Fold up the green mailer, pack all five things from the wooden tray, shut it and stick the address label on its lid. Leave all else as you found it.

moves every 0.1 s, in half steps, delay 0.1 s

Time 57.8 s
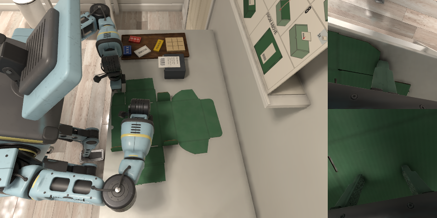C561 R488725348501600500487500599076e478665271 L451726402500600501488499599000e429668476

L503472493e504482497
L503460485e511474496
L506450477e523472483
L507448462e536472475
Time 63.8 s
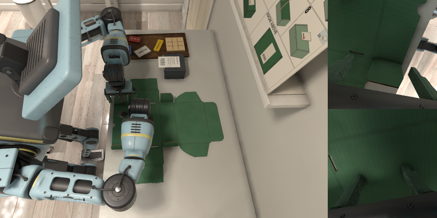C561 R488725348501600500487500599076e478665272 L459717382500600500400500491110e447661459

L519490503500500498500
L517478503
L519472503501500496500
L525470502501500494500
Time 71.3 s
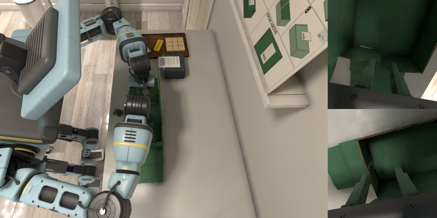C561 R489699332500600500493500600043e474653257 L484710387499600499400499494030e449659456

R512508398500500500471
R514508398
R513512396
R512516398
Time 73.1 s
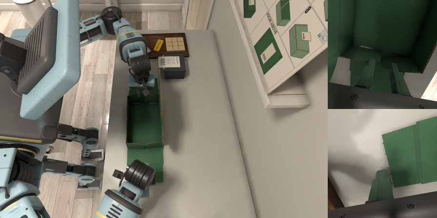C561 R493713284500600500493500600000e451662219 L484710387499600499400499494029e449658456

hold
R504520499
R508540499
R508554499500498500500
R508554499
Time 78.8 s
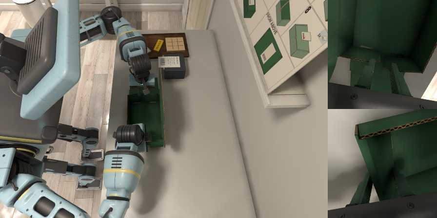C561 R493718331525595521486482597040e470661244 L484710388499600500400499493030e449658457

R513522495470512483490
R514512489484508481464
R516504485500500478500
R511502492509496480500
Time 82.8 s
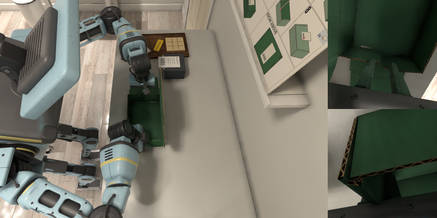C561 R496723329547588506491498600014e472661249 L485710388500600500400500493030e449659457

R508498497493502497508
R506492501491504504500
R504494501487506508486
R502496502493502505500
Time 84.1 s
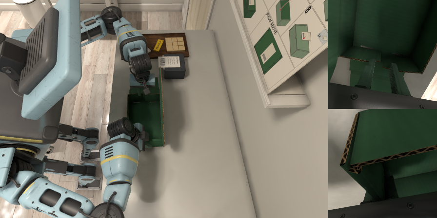C561 R496721328548588503492501600009e473660251 L485710388499600500400499493029e449659457

R506516497e497506496
R505526495502500498510e498510498
R505538493502500498504e499514492
R504544491e499520494
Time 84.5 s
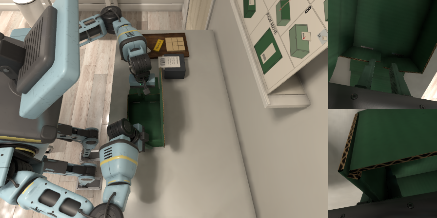C561 R496723328549587504492500600019e473660250 L485710388499600500400499493030e449658456

R506548487e498524500
R506552487e500526500
hold
hold
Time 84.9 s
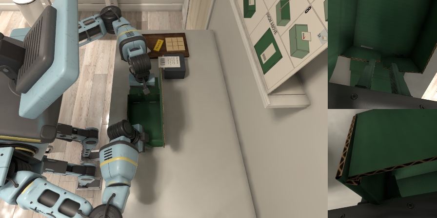C561 R496723329548587506491498600014e472661249 L485710388500600500400500493030e449658457

hold
R507520493495502495500
R506498499494502499508
R506492501491504504500
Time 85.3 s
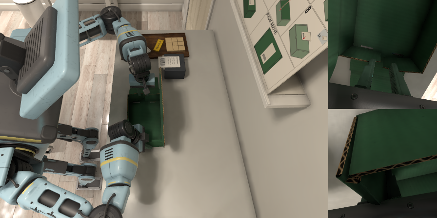C561 R496723329546589506491498600015e472660250 L485710388499600500400499493030e449658457

R505492503487504508479
R502496502492502503500
R502496500503500495500
R504498497508498486500
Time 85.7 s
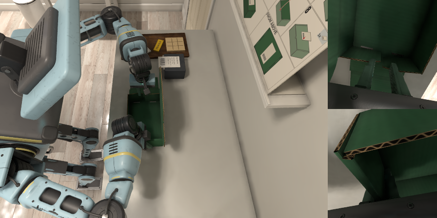C561 R496722328542591500493503600010e473658253 L485710388499600500400499493029e449658457

R508494497507498482500
R508492497505498485500
hold
hold
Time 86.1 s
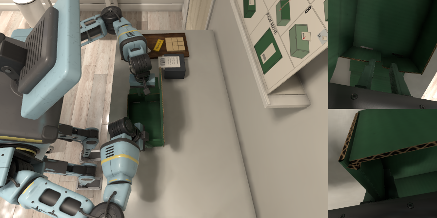C561 R496722328547588503492501600009e473659251 L485710388499600500400499494029e449658457

R506502497505498493508
R506508497
R505518495
R503526495502500498510
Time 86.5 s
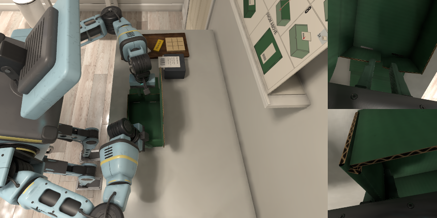C561 R496722328549587504492500600009e473660251 L485710388499600500400499493029e449658457

R503538493500500500503
R504546491
R504550489
R505552485
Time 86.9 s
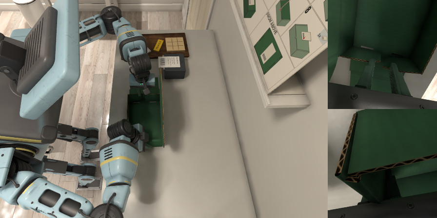C561 R496723329549587506491498600014e472661250 L485710388500600500400500493029e449658457

R505552485
hold
hold
R506532489
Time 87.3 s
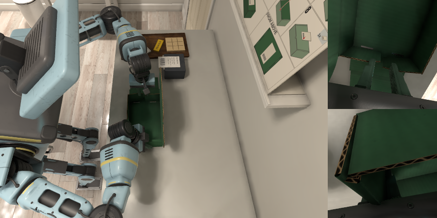C561 R496724329547588506491498600014e472661250 L485710388500600500400500493029e449658457

R506516491
R507506493
R505498495
R505498495
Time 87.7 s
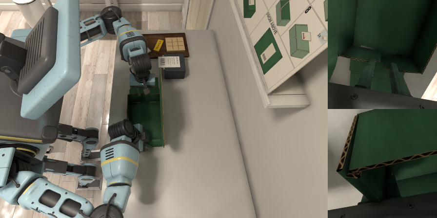C561 R496723329546588505491499600014e472661250 L485710388499600500400499493030e449658457

R504498497499500494495
R504498497
R504496497
R504494499
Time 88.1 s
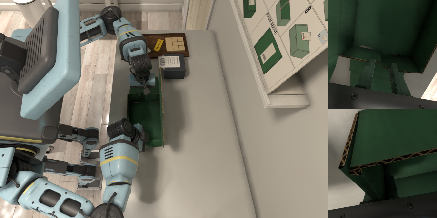C561 R496722328548588504492500600009e473660250 L485710388499600500400499493030e449658457

R504492499
hold
hold
hold
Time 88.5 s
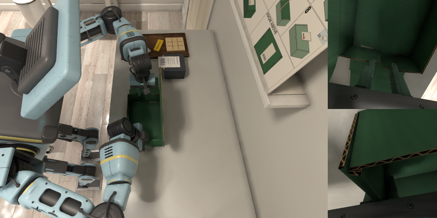C561 R496722328548588503492501600009e473660251 L485710388499600500400499493030e449658457

hold
R504504499
R504512499
R504518499
R504522497
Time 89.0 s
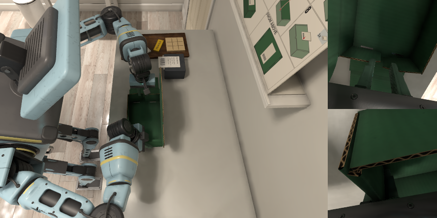C561 R496722328549587504492500600009e473660251 L485710388499600500400499493029e449658457

R503530495
R503536493e499510494
R502540491e497516496
R504544489e497520492
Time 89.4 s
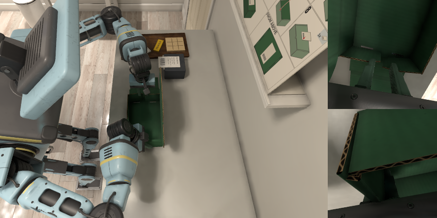C561 R496723328549587504492500600009e473660251 L485710388500600500400500493029e449658457

R504546489
R504548487
R506550487
R506550487
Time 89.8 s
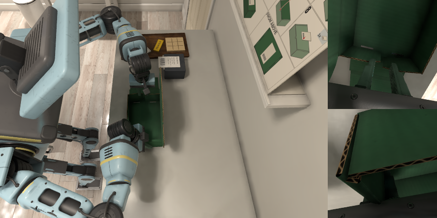C561 R496723328548588504492500600009e473660251 L485710388500600500400500493029e449658457

R506550487
hold
hold
hold
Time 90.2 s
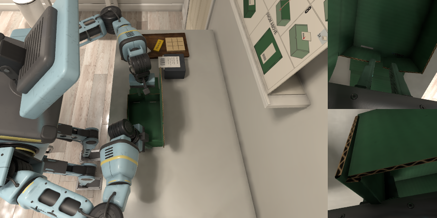C561 R496724328547588504492500600009e473660250 L485710388500600500400500493030e449658457

R507522493501498494521 L500504500500502502500
R508496497 L500480502500504500471
R506466501502498500500 L499464506500512498500
R502438502502498510500 L497458517500522498500
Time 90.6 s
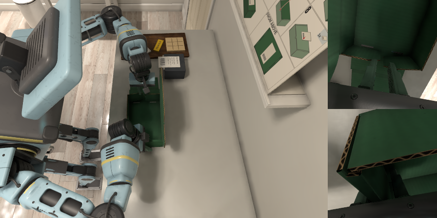C561 R496723328546589503492501600030e473660250 L485707388499600500400499496016e449658457

R493422505498500521500 L496472523500530498500
R488422512497500529500 L497486525500534500500
R483440528498498533500 L497492527500536500500
R477464541498498535500 L497494529500536500500
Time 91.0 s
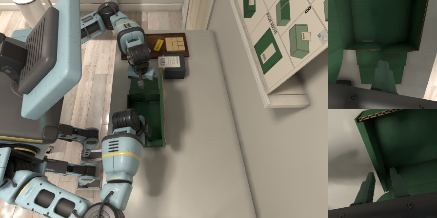C561 R495706330530595503492500600030e472652251 L484702393500600500402500519000e446655460

R475494549496500535500 L495496529500536500500
R477520553496500533500 L496496531500536500500
R482552546497500527500 L496496531500536500500e479496520
R488576533499500518500e511540537 L496496533502536500500
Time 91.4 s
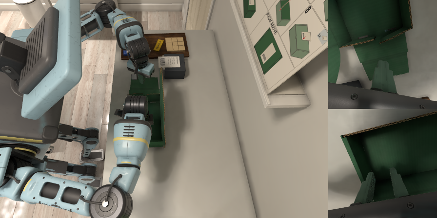C561 R490707340506600501491500600030e476651262 L483700400500600499410501545000e442656465

R493582518499500508500 L496498533502536500500
R498574509 L496502533500536502500
R501556504 L495504538500536502500
R500536500 L495506540500536500500
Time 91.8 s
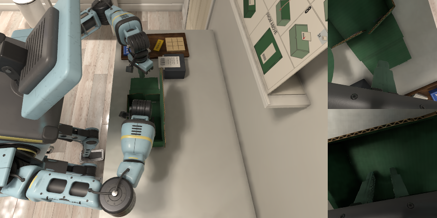C561 R489723344500600500491500600030e477660268 L482700407500600500426500567000e437656469

R500524500 L495508542500536500500
R500524498 L494510542500536500500
R500526498 L495512542500536500500
L497514539500536500500
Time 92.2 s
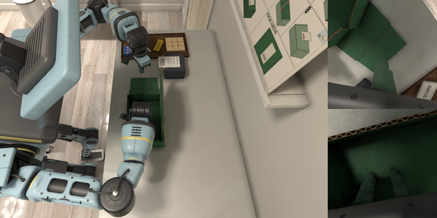C561 R489725344501600500491500600030e478662268 L481701416500600499447501585000e431657474

L499516537502536500500
L499520537502536500500
L501532536500536502500e476508515
L502540534500534502500e476508515
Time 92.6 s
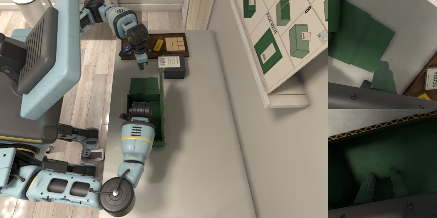C561 R489725344501600500491500600030e478662268 L480705424500600500471500596000e426660478

L503540528500530500500
L501532518500522500500
L501518508500512500500
hold
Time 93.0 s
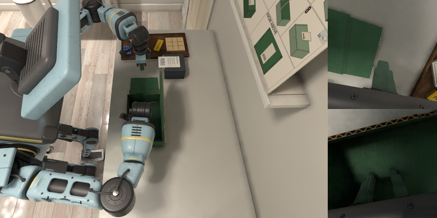C561 R489725344501600500491500600030e478662268 L480713429500600499491501600000e422662480

hold
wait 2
L506520501
L509540502500502500500
L509554504
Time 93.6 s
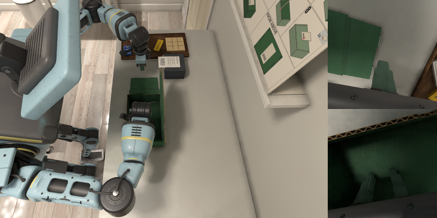C561 R489725344501600500491500600030e478662268 L480714429500600500492500600000e422663480

L507554505500502500500
L505546503
L504530501
L503516495
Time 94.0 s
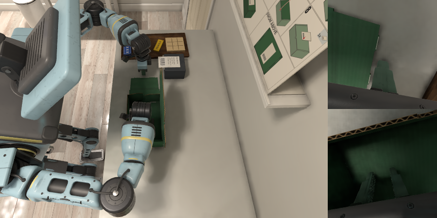C561 R489725344501600500491500600030e478662268 L482725430500600499493501600000e422667480

L504506489
L504506487
L504506487
L502506489
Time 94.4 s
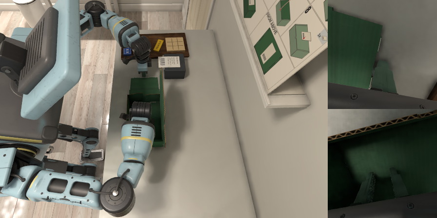C561 R489725344501600500491500600030e478662268 L482726429500600500493500600000e423667479

L504506489
L504504489
L502504489
L502504491
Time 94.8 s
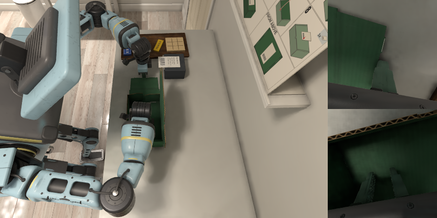C561 R489725344501600500491500600030e478662268 L482726427500600500493500600000e424667478

L502502489
L502498489
L502492489492500499500
L502486489477500498500
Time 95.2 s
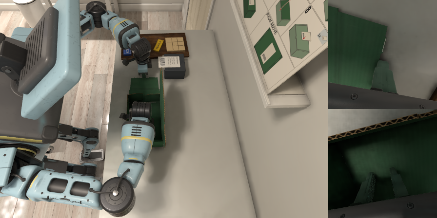C561 R489725344501600500491500600030e478662268 L482726427500600501493499600000e424667478

L504482489465502496500
L504480487459502497500
L503478485459500497500
L503478483458500495500e466496514
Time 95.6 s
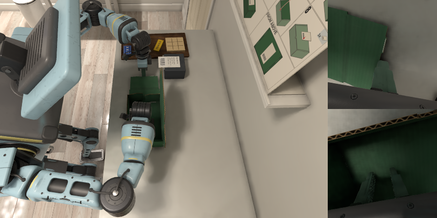C561 R489725344501600500491500600030e478662268 L482722426501598480493520598000e418668482

L504478479458500495500e470498512
L505478471460500495500
L504482467463500497500
L503492475475500498500
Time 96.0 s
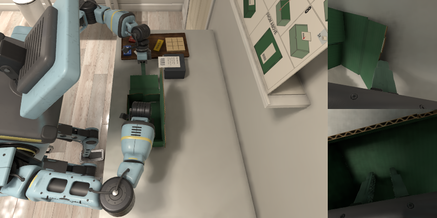C561 R489725344501600500491500600030e477662268 L482717423503588453494547588000e412668484

hold
L504500497
hold
L504498497498500500540
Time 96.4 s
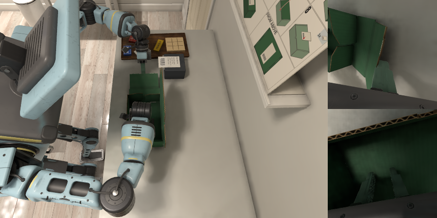C561 R489725344501600500491500600030e477662268 L482716420504583444494556583000e411669485

L504492491492500499540
L503484485486500499540
L504478479484500499540
L505476473482500499540
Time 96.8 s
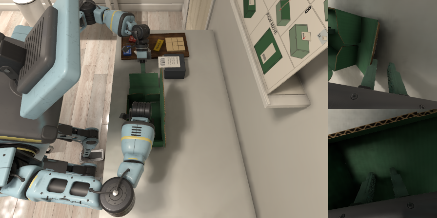C561 R489725344501600500491500600030e477662268 L482714419504580439494561579029e410669485

L506480464484500499533
L507484460486500499500
L505488452487502498500
L506490444490500500500
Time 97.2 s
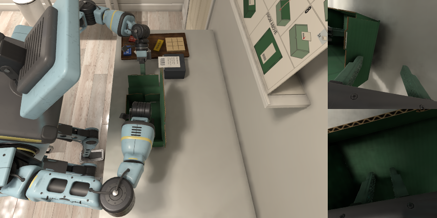C561 R489725344501600500491500600030e477662268 L483709412505572430495570571076e411670484

L507494440492500499500
L509498437e528504489
L510504433e539500483
L509508429504500501496
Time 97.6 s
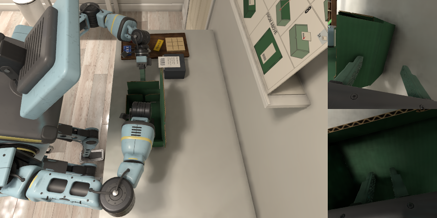C561 R489725344501600500491500600030e478662268 L484707399505567426496574567077e416672482

L509512437511500502500
L507516450516500501491
L508512456525500493500
L510516466532498488494
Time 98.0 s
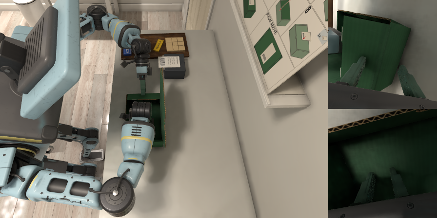C561 R489725344501600500491500600030e478662268 L485708386505572431495570572064e425671477

L511518482536498485500
L511524496536496485492
L513526504536494485500e531474478
L514528501536494485492
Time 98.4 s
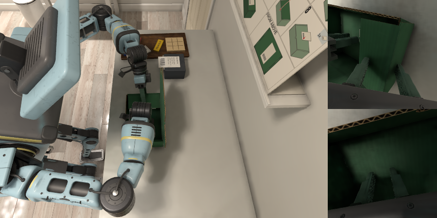C561 R489725344501600500491500600030e478662268 L486712382514586451500550587051e433667472

L513530504536494487500
L512530500537492489496
L513532502537490489500
L513530504537490489496
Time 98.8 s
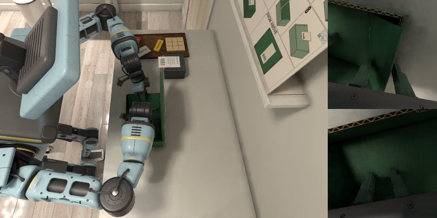C561 R489725344501600500491500600030e477662268 L488716383526594476500525597040e441663466

L513528506537488489500
L512522508533488490490
L511510516519494484471
L511506516502500479500
